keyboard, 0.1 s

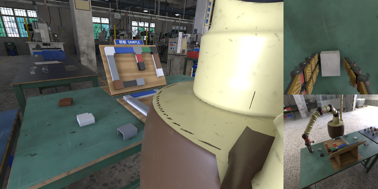R 507 275 912, 0 100 0, 37 0 -93, 58. Base. Camera 307, 1 36 93, 100 -2 0

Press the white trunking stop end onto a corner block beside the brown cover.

-
